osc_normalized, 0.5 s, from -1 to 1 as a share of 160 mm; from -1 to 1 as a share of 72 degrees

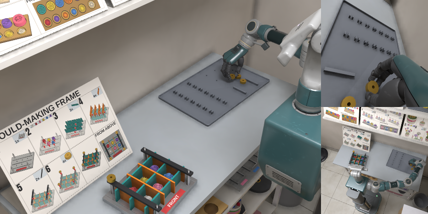R 554 -471 42, 0 -1 -100, 41 91 -1, 18, tips 16 30 124, 23 64 125, 4 63 125, -10 41 57, -21 40 52. Base. Camera -220 868 1034, 53 -59 -61, -75 -66 -1

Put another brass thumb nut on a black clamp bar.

[-0.016, 0.145, 0.180, 0.000, 0.000, 0.000, 0.95, -0.010, -0.004, -0.001, 0.003, -0.007, -0.004, 0.000, 0.000, 0.000, 0.000, 0.000, 0.000, 0.000, 0.000, 0.000, 0.000, 0.000, 0.000]
